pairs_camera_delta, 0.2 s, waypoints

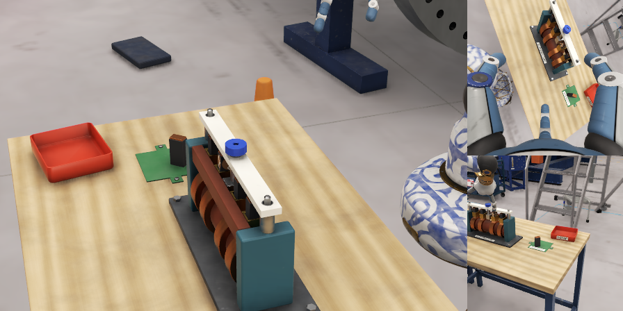R 175 -263 1408, -28 93 -24, -90 -17 40, 134, tips 0 -75 147, 65 38 147, -65 38 147. Camera 832, -1 -87 -50

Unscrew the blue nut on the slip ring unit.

position x=-17 y=+16 z=-20 rotation rx=+4.0 ry=+4.0 rz=-1.1 grip=-18 thumb thumb_x=+0 thumb_y=+9 thumb_z=-1 index index_x=-9 index_y=-5 index_z=-1 middle middle_x=+9 middle_y=-5 middle_z=-1
